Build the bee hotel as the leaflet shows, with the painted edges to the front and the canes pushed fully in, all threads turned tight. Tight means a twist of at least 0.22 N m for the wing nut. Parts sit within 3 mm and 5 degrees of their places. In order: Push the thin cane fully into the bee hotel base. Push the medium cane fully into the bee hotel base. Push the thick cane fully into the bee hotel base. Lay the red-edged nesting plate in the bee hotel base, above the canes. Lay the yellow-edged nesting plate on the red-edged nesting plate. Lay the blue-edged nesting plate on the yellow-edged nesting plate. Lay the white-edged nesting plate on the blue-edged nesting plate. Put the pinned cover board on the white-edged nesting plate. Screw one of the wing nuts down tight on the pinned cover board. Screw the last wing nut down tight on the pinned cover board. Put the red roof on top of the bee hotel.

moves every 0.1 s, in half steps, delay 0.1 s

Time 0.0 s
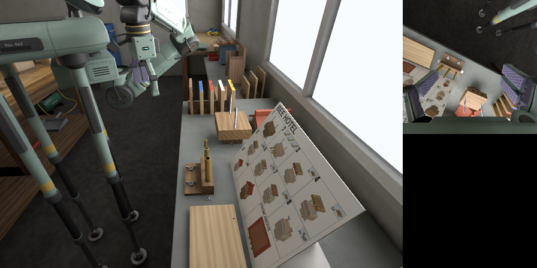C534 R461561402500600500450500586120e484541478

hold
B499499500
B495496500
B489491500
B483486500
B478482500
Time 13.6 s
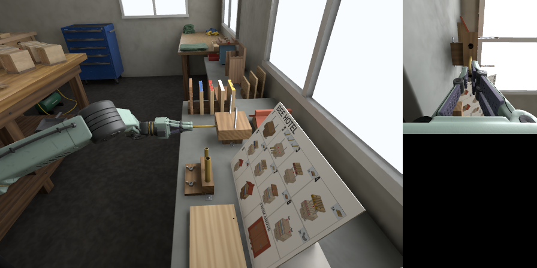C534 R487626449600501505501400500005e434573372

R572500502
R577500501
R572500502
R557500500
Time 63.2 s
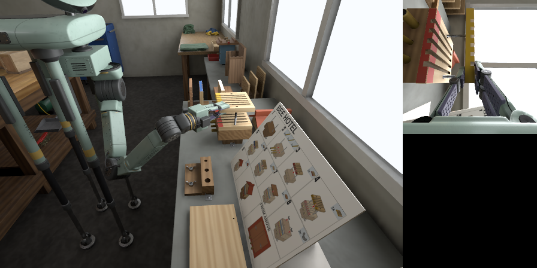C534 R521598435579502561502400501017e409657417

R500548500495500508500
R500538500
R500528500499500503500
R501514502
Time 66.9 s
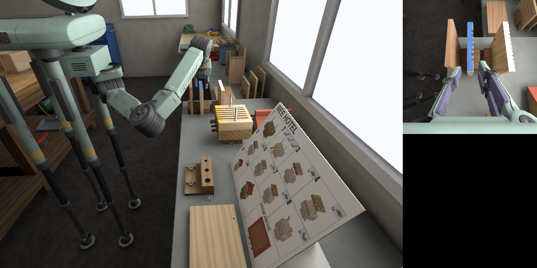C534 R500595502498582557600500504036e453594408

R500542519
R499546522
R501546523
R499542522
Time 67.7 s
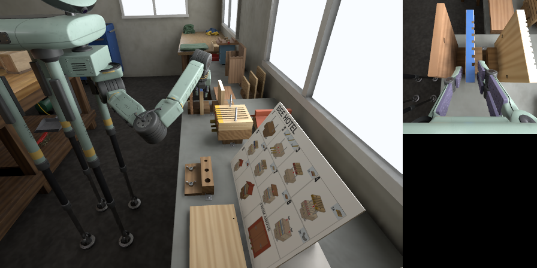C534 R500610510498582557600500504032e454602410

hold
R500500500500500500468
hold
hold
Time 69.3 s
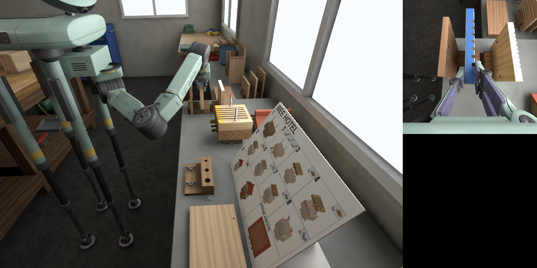C534 R499599508503582557600494504017e455597410

R485410450504498457500
R489422445503500453500
R491432442502500451500
R495448437502500454500
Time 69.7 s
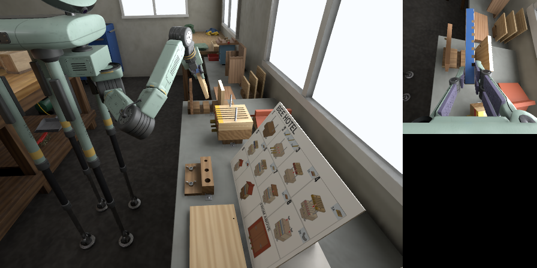C534 R497581497528576558593464504017e445592402

R499462432501500452500
R506478430502498454500
R511488424502498451500
R517498423503500453500
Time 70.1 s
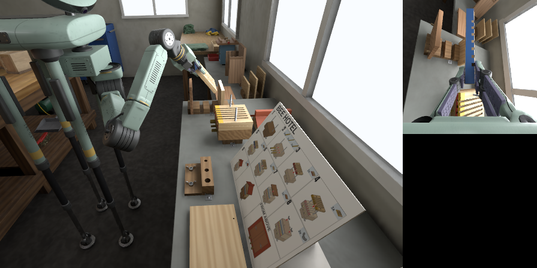C534 R497574483551562560575434504017e433601396

R521504421502500451500
R528512416501500452500
R534520412501500452500
R543528407502500451500
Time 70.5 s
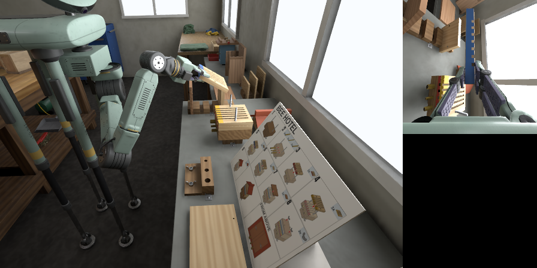C534 R503576466569539560547412502017e421624397

R548534404502500454500
R554538402501500457500
R553538412500500460500
R547536425500502467500
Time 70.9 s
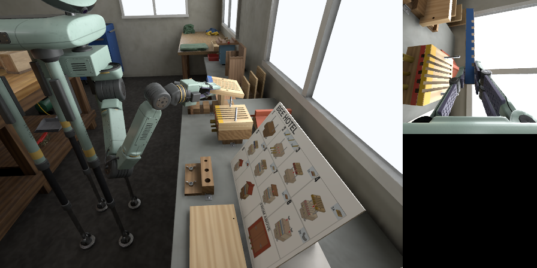C534 R513583446578514562517401501017e415647409

R536532444501502476500
R522528467500500486500
R512524485500500493500
R505514497
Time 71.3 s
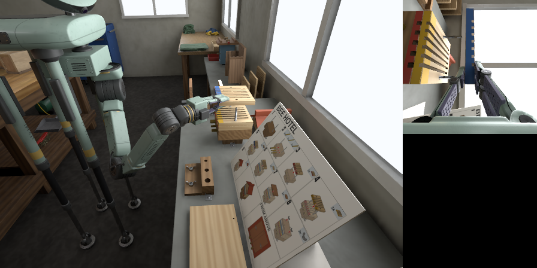C534 R520590435579501561501400500017e415656417

hold
hold
R498498501
R498498501502500499500
hold
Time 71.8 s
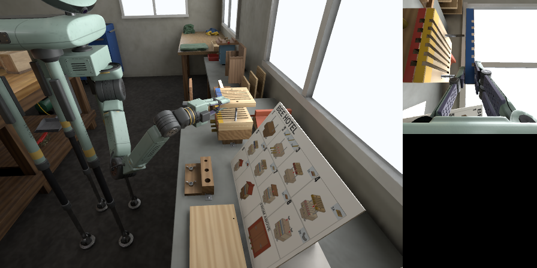C534 R521591435579501561501400501017e414657418

R500500500
R501502502502500496500
R502506503
R502512503
R500516500
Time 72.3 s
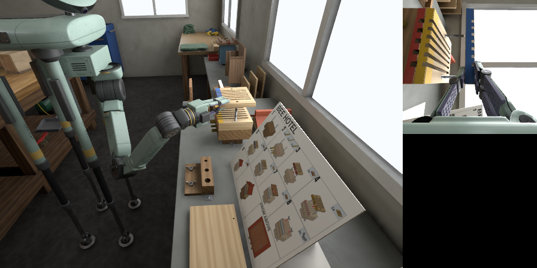C534 R521592436579499561499400499017e414659420

R499518498
R500514500
hold
hold
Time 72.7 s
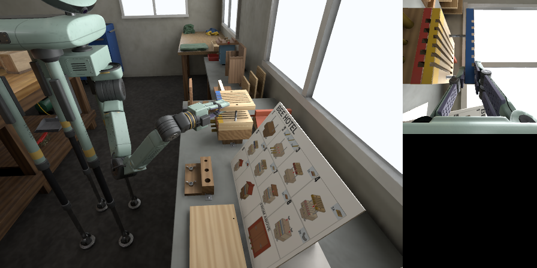C534 R521595436579499561499400499017e414661422

hold
R500514500498500504500
R500526500495500508500
R500532500495500508500
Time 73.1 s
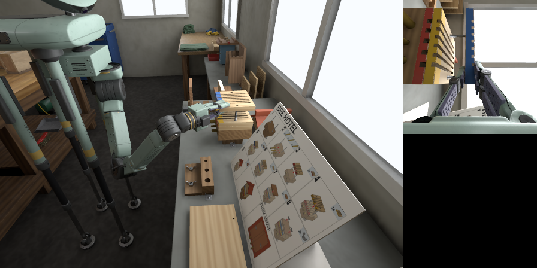C534 R521597436579501561501400500017e413661422

R499530498496500505500
R500526500498500504500
R500518500
hold
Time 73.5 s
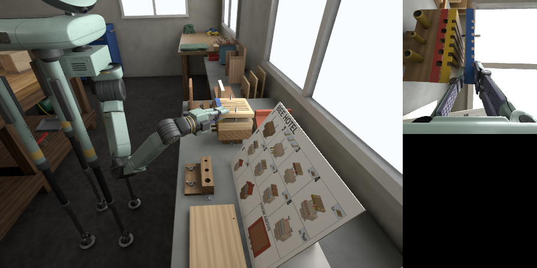C534 R521603436579506561505400504017e412662423

R500502500
hold
hold
R500500500500500500510
R500500500500500500506
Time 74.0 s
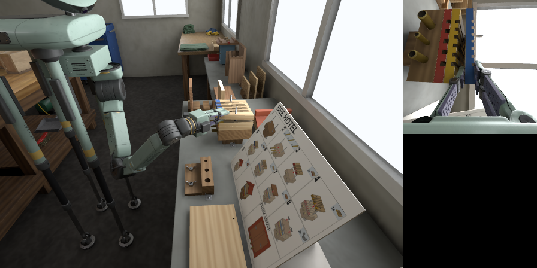C534 R521604436579507561506400504017e412662424

hold
hold
R491502494
R474502481
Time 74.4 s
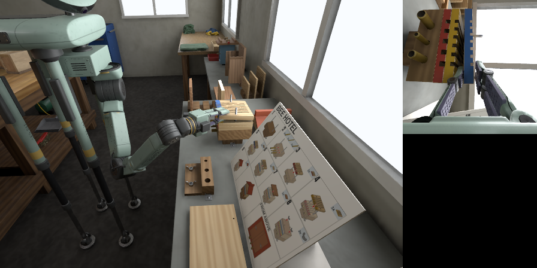C534 R521604436579507561506400504023e412662423

R457500470499500503513
R446496468499500506500
R456486490499500513500
R474478523500500526500
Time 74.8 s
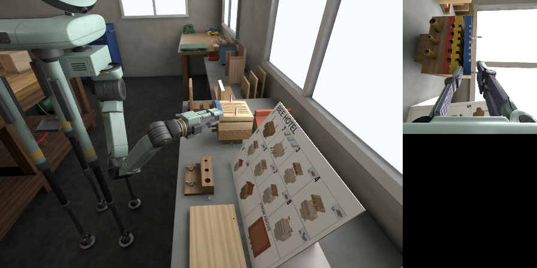C534 R512603430579509561508400504035e408663423

R492466562500500540500
R503458591501502554500
R510460610499502562500
R515464618499500567500
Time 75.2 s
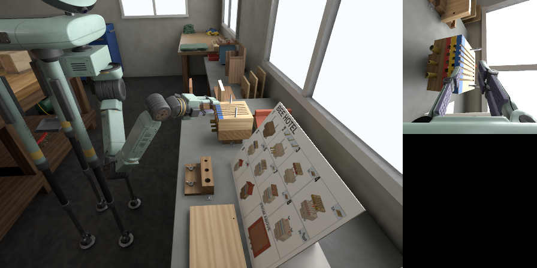C534 R510596445572534560539408505036e411651412

R522472621501502568500
R528480622502502570500
R534492621502502570500
R539498622502502570500
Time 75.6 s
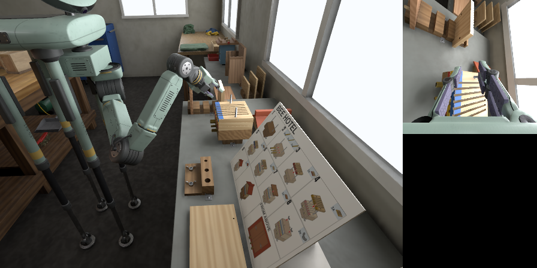C534 R515591470547566559579439505036e432621400

R543506613500502564500
R542512604499502558500
R537516585499502548500
R533516567500502538500
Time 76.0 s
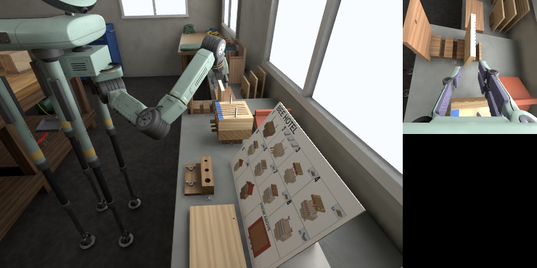C534 R523592493513581557598481505036e457599411

R527514549501502528500
R516510533502502518500
R510504520501502509500
hold
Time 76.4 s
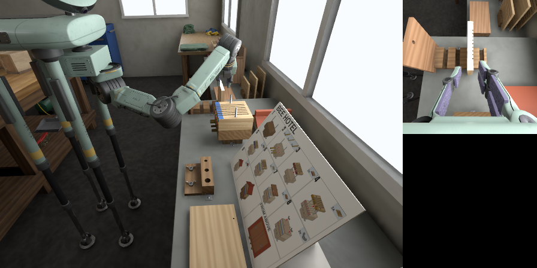C534 R528595503498582557600500504036e468594423

hold
hold
hold
R501522509500498500496
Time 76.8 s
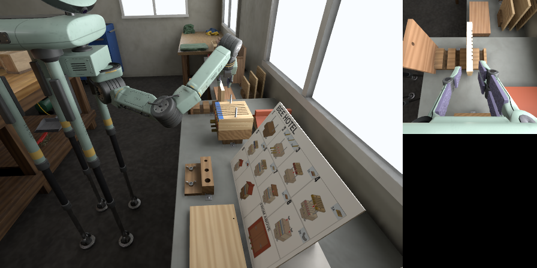C534 R528595504498582557600500504036e468593423

R500542519
R500558526501500502500
R498556527
R498548523500500500500
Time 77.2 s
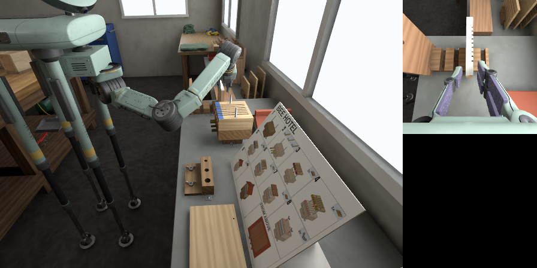C534 R528604508497582557600501504032e468598424

R499538517
R499522510
hold
hold
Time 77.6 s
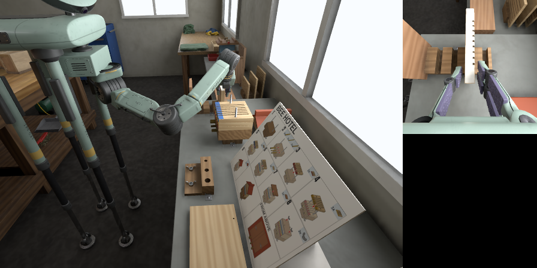C534 R528611511497582557600500504032e468603425

R500498500500500500468
hold
R500500500
hold
hold
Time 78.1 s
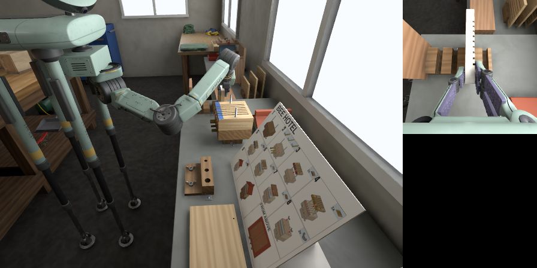C534 R528610511497582557600500504018e468603425

hold
hold
hold
hold
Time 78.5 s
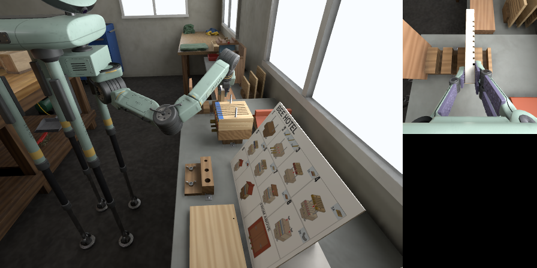C534 R528610511497582557600500504017e468603425

hold
R500478500
R499454498499500498500
R493426488500500488500
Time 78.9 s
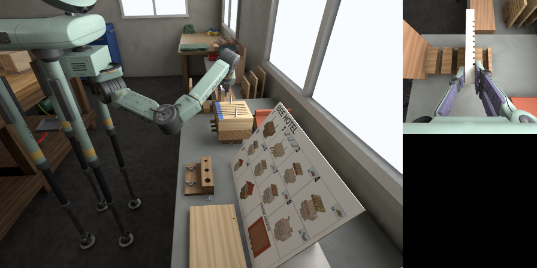C534 R528609511497582557600501504017e468602425

R483410473502500477500
R473404458504500465500
R466410450504500457500
R468420445503500453500
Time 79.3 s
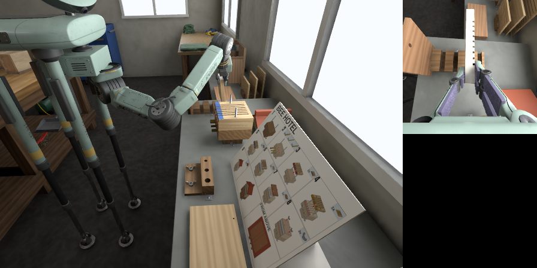C534 R525592506510581557599485504017e465594419

R471432443502498454500
R473450439503498456500
R474462433502500454500
R478476428503500453500e436566462
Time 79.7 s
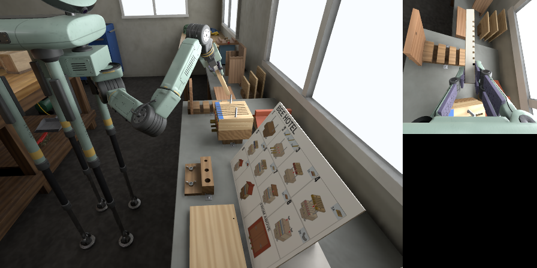C534 R518577493537572559588452504017e453595408

R482486426503498453500
R488498425502498454500
R490504421502500454500
R495512418502500454500
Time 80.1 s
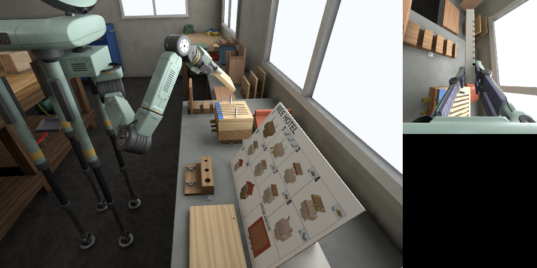C534 R515574478559554560566425503017e438611401

R501520412502500454500
R508526408502500454500
R511532405501500452500
R516538405502500454500
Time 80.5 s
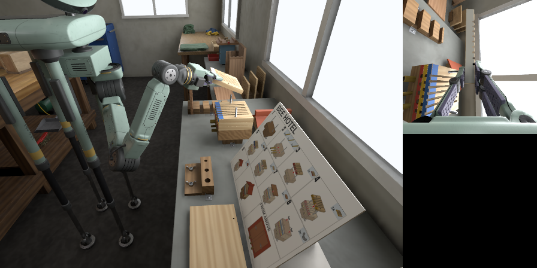C534 R515578459573530561537407501017e424635404

R521540409502500458500
R519536422500500467500
R516532440500500474500
R511530465499500484500
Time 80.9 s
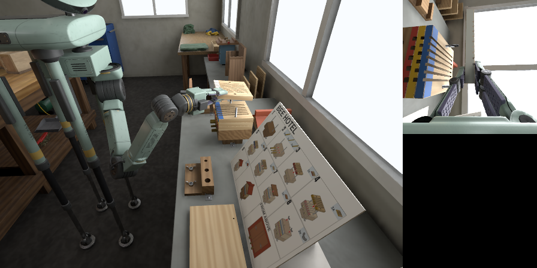C534 R519586440579506561508400500017e417654415

R505526485500500493500
R502514496
hold
hold
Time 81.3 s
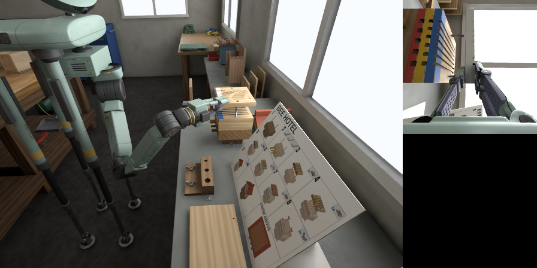C534 R521591435579501561501400500017e416658419

hold
R498500501
R497502502501500497500
R497508502
R498514501
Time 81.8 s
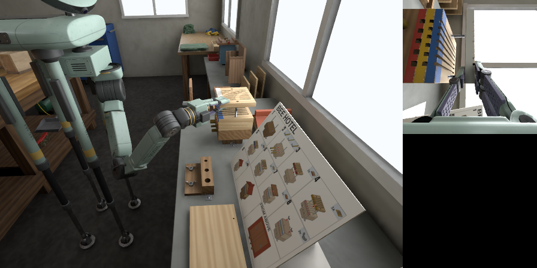C534 R520592435579501561500400500017e416658420

R500518500
R500518500
hold
hold
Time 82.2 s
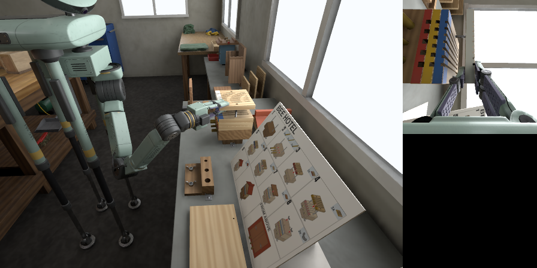C534 R520595436579500561500400500017e415661422

hold
R500510500499500503500
R500518500495500508500
R500520500494500509500
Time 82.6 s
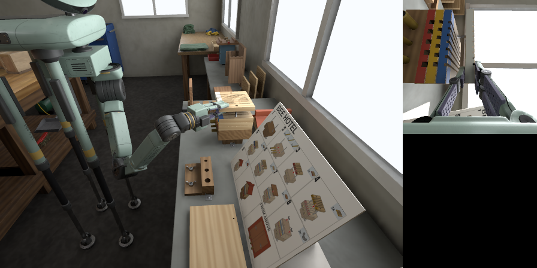C534 R520597436579502561502400501017e414661422

R500516500495500508500
hold
R500502500
hold
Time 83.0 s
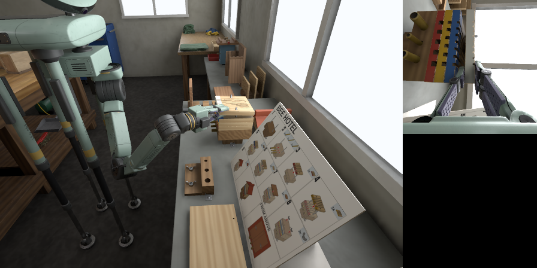C534 R520600436579508561506400505017e414660421

hold
R500500500500500500510
R500500500500500500506
hold
hold
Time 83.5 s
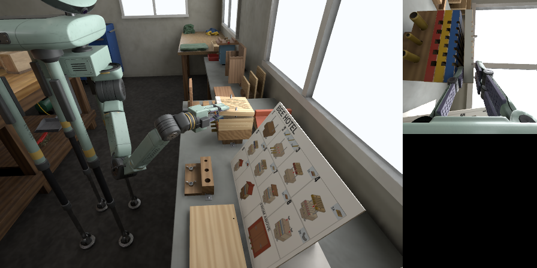C534 R520599436579508561506400505023e414660421

R491500494
R474500481
R457498473499500503513
R445496473500500507500
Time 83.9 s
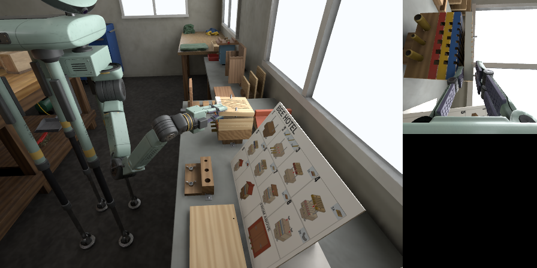C534 R517600433579508561507400505024e413660421

R448494497499500517500
R458494531499502529500
R467492571499500543500
R469490597499500555500
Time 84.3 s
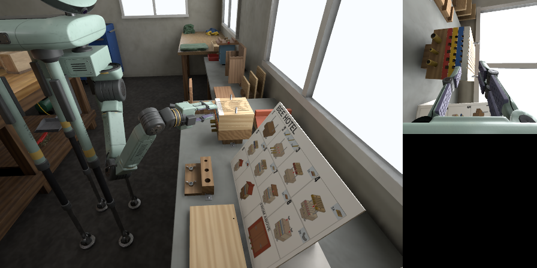C534 R507598435577521560522403505036e408659418

R468488615500502564500
R468488617501502566500
R466488618499500567500
R464486620501500568500
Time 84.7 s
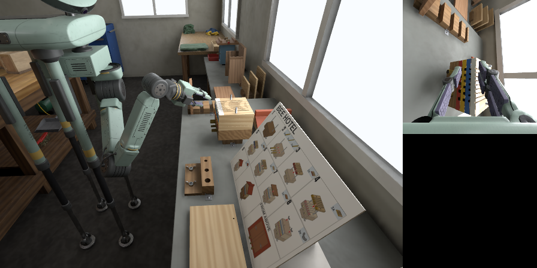C534 R500596459561553559563422506036e415642405

R464486620501502568500
R466486618501502566500
R467486613502502563500
R470486599502502556500
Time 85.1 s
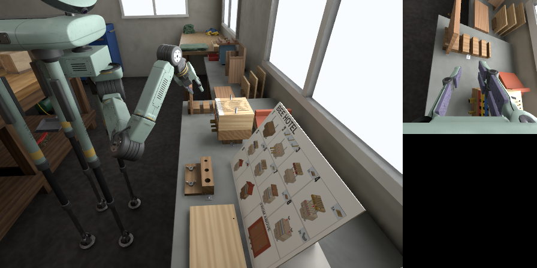C534 R492593484529577557592461506036e433614399

R473488585502502548500
R479490572502502541500
R485494552500500531500
R491496534500500519500
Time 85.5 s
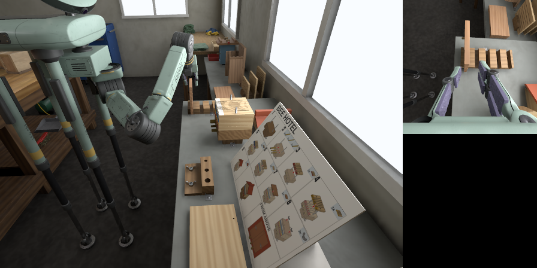C534 R487591501503582557600493504036e449599405

R495496518502500511500
R497498507
hold
R500500500
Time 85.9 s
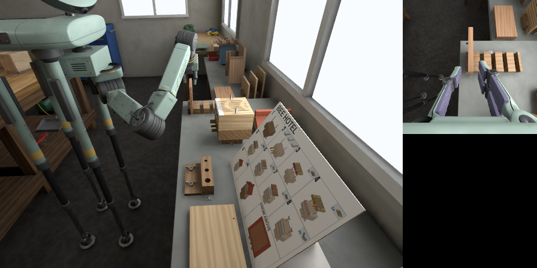C534 R485590504497582557600500504036e453597408

hold
R502510506500500500492
R503530512
R502548522
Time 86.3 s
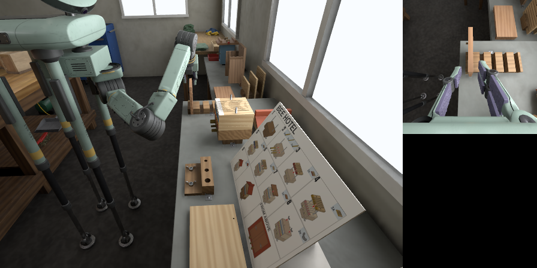C534 R486592505497582557600500504033e453597408

R501556528502498499500
R502552525
R501544521
R499528513
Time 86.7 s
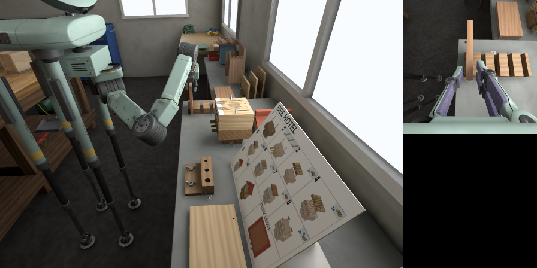C534 R486603510497582558600500505028e453604409

hold
hold
hold
R501500502500500500472
hold
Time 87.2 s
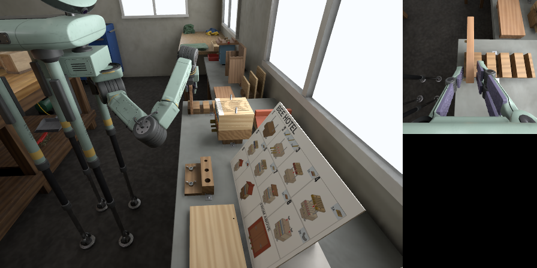C534 R486605511497582558600500505028e453606410

hold
hold
hold
hold
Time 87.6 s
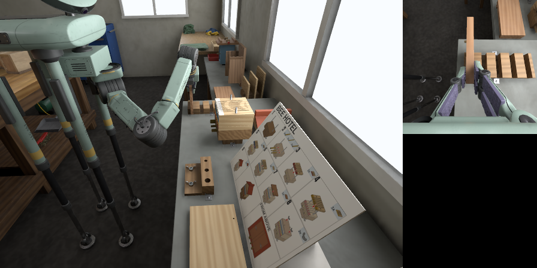C534 R486605512497582558600500505014e454606410

hold
hold
hold
hold
